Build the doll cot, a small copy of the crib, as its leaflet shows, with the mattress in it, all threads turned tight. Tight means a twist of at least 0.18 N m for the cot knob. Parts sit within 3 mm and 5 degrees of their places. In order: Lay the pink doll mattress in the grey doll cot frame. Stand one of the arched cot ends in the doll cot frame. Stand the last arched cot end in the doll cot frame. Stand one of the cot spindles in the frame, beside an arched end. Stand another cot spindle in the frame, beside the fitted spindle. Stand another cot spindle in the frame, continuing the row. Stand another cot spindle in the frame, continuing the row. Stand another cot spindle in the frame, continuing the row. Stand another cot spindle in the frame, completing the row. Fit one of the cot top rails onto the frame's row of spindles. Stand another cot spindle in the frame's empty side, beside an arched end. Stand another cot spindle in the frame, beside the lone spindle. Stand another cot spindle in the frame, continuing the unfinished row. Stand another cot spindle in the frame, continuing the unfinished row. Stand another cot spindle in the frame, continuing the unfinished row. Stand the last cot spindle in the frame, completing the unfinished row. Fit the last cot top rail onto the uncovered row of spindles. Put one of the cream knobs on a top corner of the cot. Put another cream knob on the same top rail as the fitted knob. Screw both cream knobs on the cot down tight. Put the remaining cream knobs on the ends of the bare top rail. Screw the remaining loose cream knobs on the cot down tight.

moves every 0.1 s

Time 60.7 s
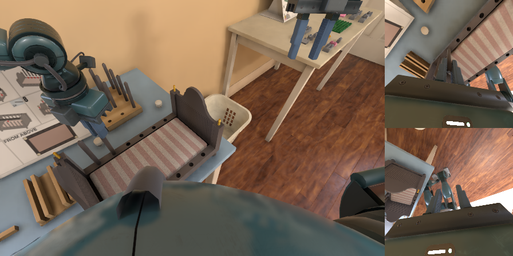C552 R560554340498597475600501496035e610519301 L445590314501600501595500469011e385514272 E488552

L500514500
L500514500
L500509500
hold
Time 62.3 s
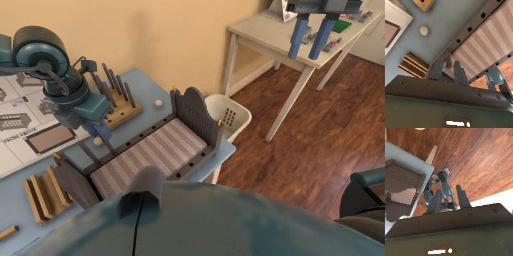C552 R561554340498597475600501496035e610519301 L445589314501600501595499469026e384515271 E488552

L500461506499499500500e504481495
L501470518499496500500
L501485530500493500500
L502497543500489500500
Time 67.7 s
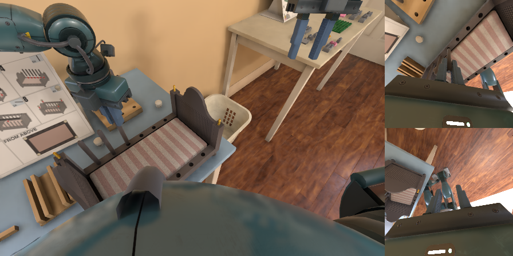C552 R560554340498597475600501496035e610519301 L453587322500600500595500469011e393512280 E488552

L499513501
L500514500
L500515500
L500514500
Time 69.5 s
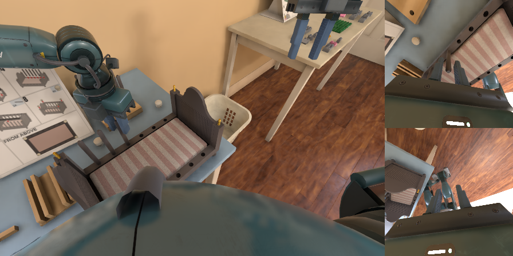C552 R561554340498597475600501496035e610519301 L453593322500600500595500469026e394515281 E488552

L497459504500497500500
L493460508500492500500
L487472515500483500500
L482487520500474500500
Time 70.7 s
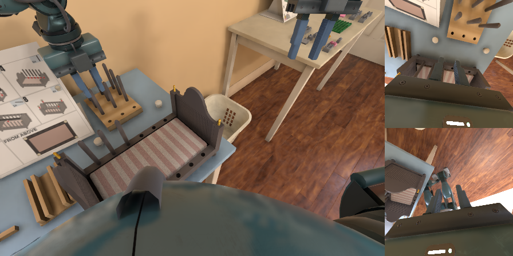C552 R560554340498597475600501496035e610519301 L436580342500600500569500573026e396509280 E488552

L484504518500465500500
L484504518501466501500
L483504519501465501500
L482504520500465500500
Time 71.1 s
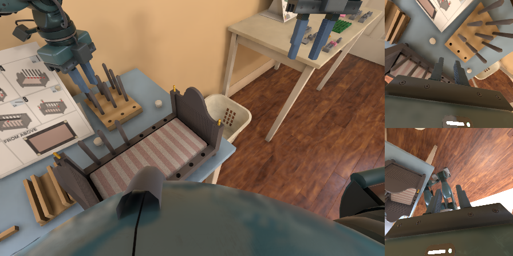C552 R560554340498597475600501496035e610519301 L429581350500600500524500597026e398511283 E488552

L481506522500467500500
L481509522500471500500e512508511
L485515517500479500500
L489519512501487501500
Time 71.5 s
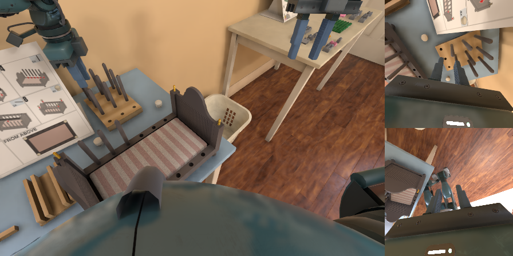C552 R561554340498597475600501496035e610519301 L422584358500600499484501599026e402515288 E488552

L495515506501494501500
hold
L500500500500500500500
hold
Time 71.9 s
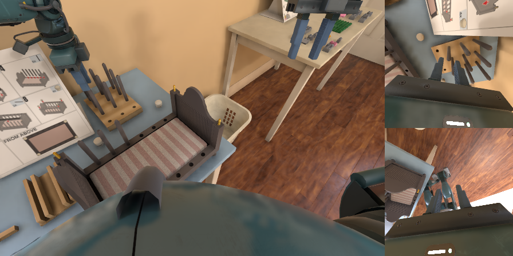C552 R561554340498597475600501496035e610519301 L420589360500600500476500597026e403517289 E488552

hold
hold
L500511500
L499523500
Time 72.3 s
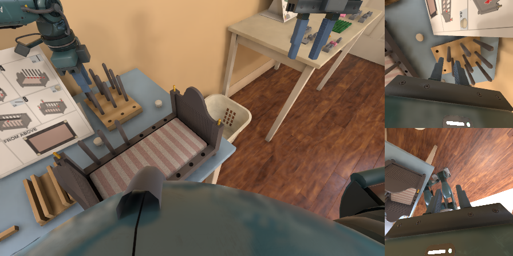C552 R560554340498597475600501496035e610519301 L420592360500600500476500597026e403518289 E488552

L499528500500501500500
L499525500
L500515500
L500505500
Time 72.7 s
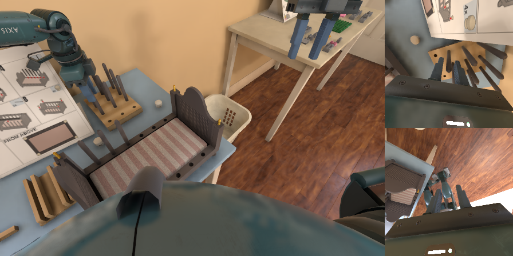C552 R560554340498597475600501496035e610519301 L420600360500600500477500597026e403523290 E488552

hold
L500500500500500500474
hold
hold
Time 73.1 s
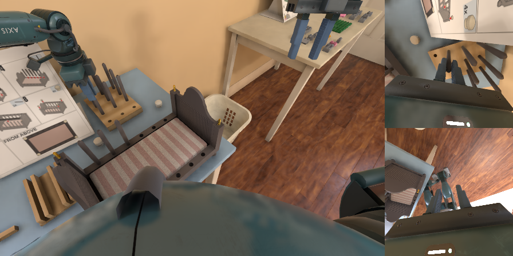C552 R560554340498597475600501496035e610519301 L420600360500600500477500597014e403523290 E488552

hold
hold
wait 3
L500486500
L501473499
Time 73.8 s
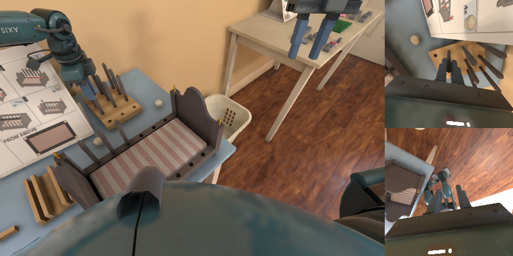C552 R561554340498597475600501496035e610519301 L420598360500600500477500597011e403522290 E488552

L507465495
L515469489
L528476480e497475489
L540484471e498474488
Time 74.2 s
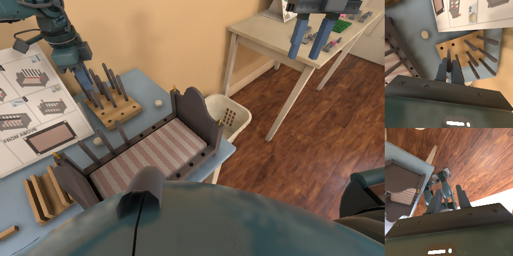C552 R561554340498597475600501496035e610519301 L426586356500600500477500597011e402513286 E488552

L547488466e501476490
L549489465e505479493
L550489465e508480495
L549490465e512481497
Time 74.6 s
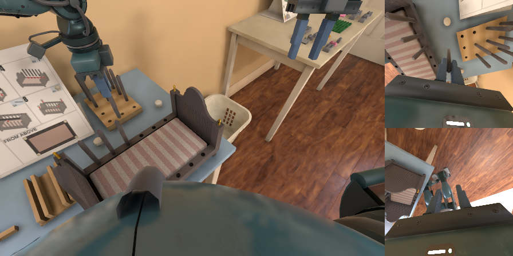C552 R561554340498597475600501496035e610519301 L446581341499600500477500597011e403503283 E488552

L543496470
L534504476
L522514485
L512520492
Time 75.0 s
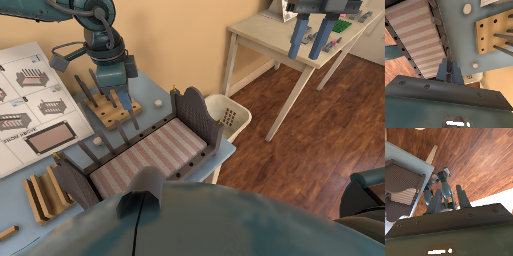C552 R560554340498597475600501496035e610519301 L461582330499600500477500597011e408500284 E488552

L505516496
hold
hold
hold
hold
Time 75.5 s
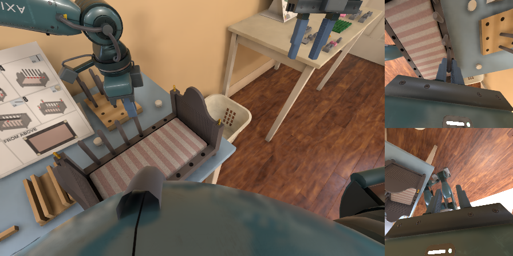C552 R560554340498597475600501496035e610519301 L462586329500600499477500597011e409501285 E488552

L498504501
L497509502
L497513502
L499514501501500500500
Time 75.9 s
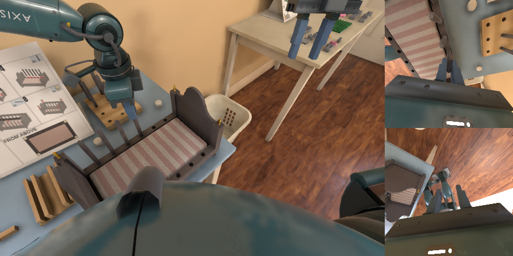C552 R560554340498597475600501496035e610519301 L461590330500600499477501597011e408503286 E488552

L500515500
L500514500
L500509500
L500504500
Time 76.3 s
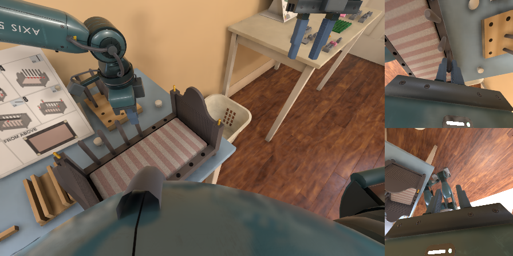C552 R560554340498597475600501496035e610519301 L461594330500600500477500597011e409505287 E488552

hold
hold
L500503500500500500515
hold
hold
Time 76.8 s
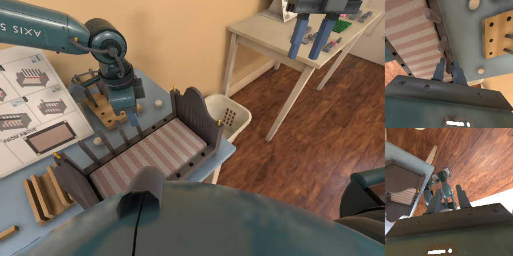C552 R561554340498597475600501496035e610519301 L461595330500600500477500597024e409505287 E488552

hold
L500499500
hold
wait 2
L500485500
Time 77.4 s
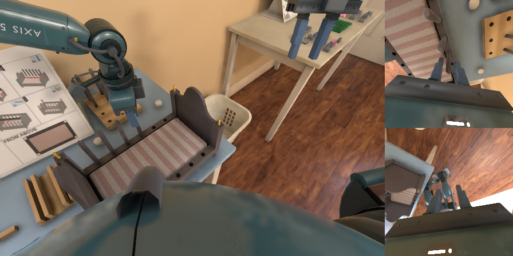C552 R561554340498597475600501496035e610519301 L461595330500600500477500597026e409505287 E488552

L500470500
L498460503e498482489
L494461507e498484490
L486472517e497494495
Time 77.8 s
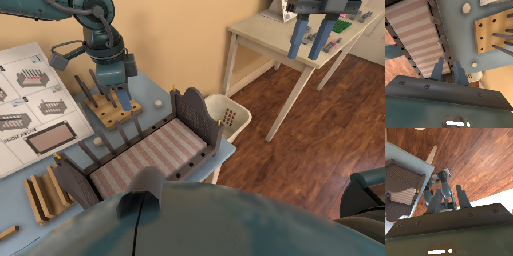C552 R560554340498597475600501496035e610519301 L459579332500600501477499597026e408499283 E488552

L477487527e496506501
L468501538499500500500e499515508
L462508544
L460511547
